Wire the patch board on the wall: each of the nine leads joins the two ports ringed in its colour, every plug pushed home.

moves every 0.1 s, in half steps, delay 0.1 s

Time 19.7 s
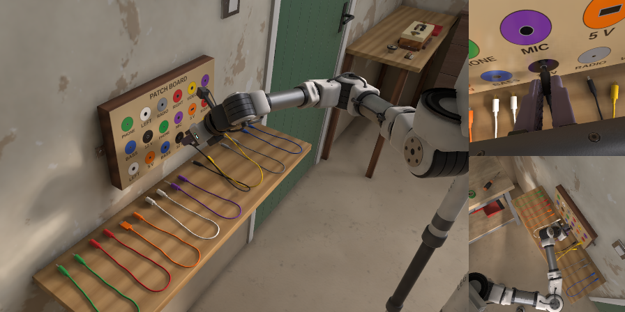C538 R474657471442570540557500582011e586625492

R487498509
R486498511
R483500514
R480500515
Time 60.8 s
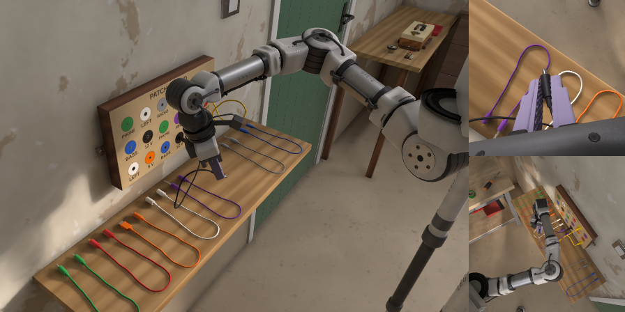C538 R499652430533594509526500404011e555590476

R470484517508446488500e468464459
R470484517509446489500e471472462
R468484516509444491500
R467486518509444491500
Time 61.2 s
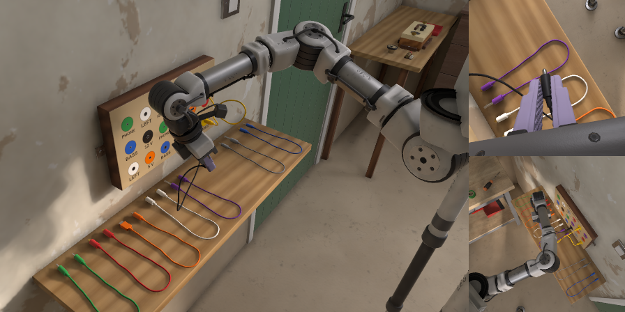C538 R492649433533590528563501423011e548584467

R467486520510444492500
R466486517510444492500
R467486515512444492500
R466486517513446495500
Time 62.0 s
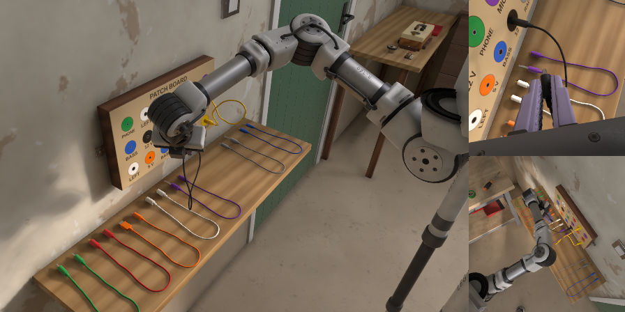C538 R477643441502580561600500496011e544578460

R470492508513446501500e523488517
R472492507513444501500e528498526
R476492504512444503500e529518538
R477494503511446505500e533534548
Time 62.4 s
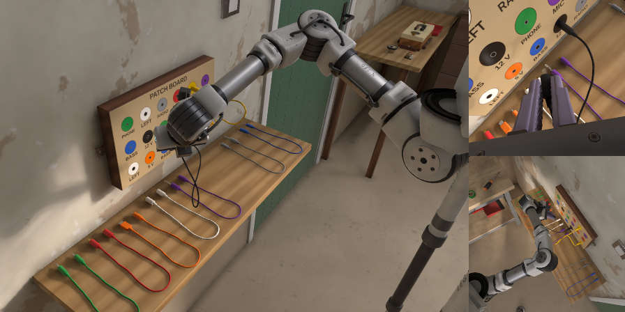C538 R471641442475573563593500537011e549577465

R475494502512446508500e540524547
R475496502511444509500e546508539
R474498504509446509500
R471500511506460507500
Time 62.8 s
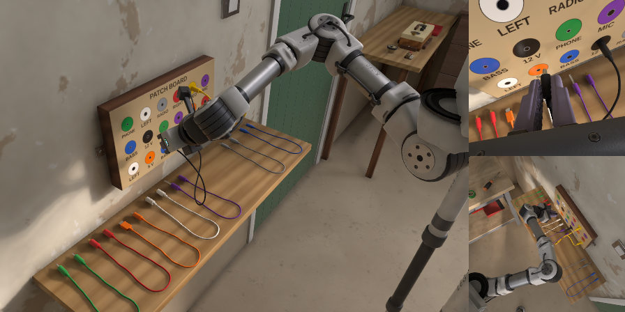C538 R465640443446566552570500572011e557582474

R468502516503476503500
R479502512
hold
R500500500500500500500
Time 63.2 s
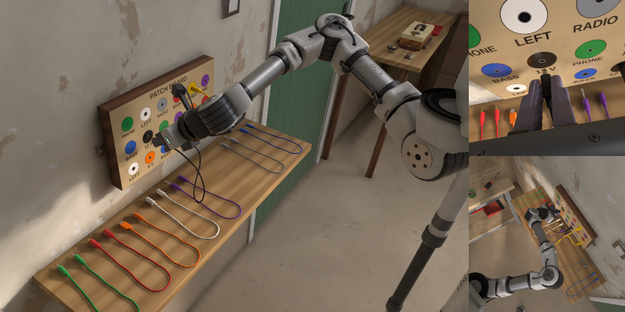C538 R460640445437563545558500582011e562582478

hold
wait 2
R499500502
R495500502
R491502505
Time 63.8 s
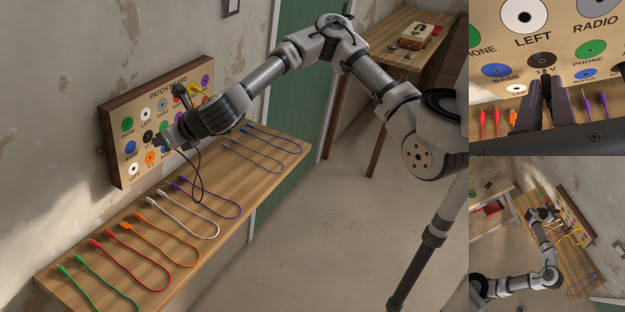C538 R460640445437563545557500582011e563582478

R489502504
R491500505
R490500507
R490500507
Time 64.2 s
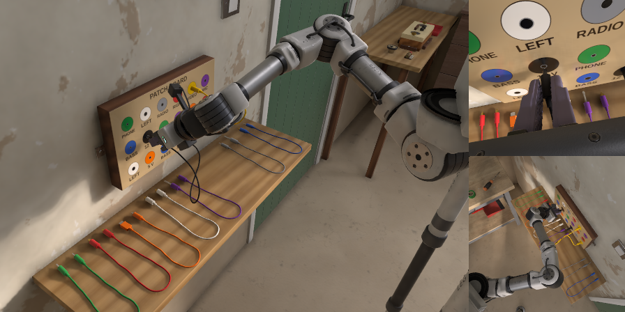C538 R458640446437563545558500582011e562583478

R490500507
R490500508
R487500509
R484500510
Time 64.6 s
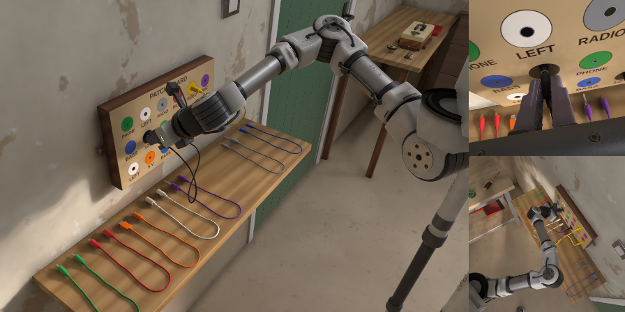C538 R456640447437564544558500582011e561583478

R483500512
R484500510
R481500513
R477500516
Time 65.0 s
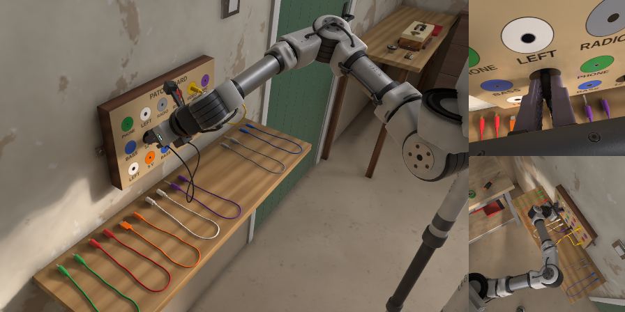C538 R455640448438565544558500582011e561583477

R497504501500500500500
R497502501501500503500
hold
R497502503
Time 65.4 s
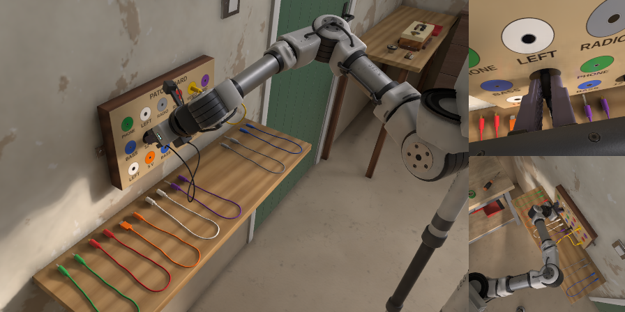C538 R455640448438565544558499582011e561583477

hold
hold
R500502500
hold
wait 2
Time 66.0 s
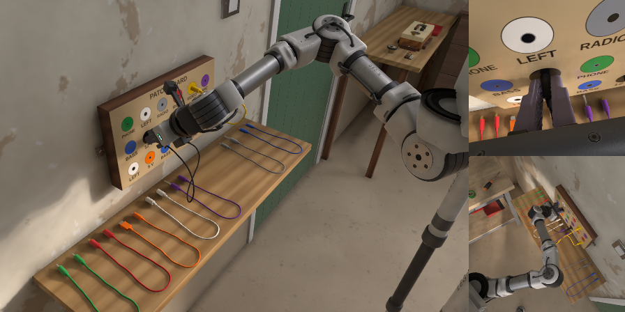C538 R455640448438564544558500582011e561583477

R500500500
hold
hold
hold
R500500500500500500513
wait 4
R512490492501500503500
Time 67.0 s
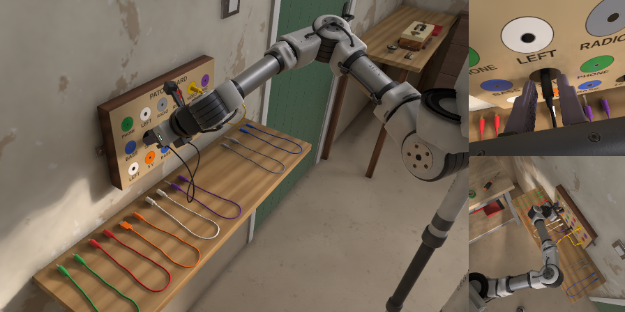C538 R456640448438564544558500582024e561583477

R530478483e516510514
R552468488498498499500e535512525
R570470506493496492500e564496534
R569500523493494490500
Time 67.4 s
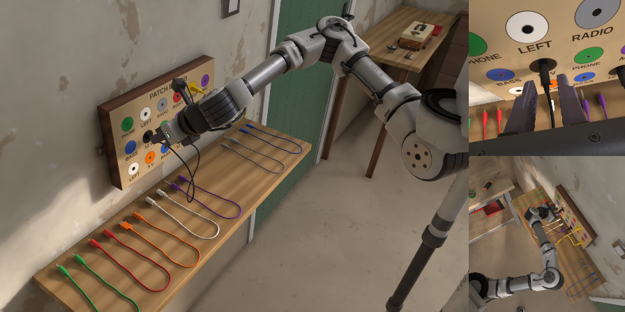C538 R462636446437564544557500582024e565584480

R551548537496496494500
R527586537497498497500
R511604529
R504608520499500497500e495548511
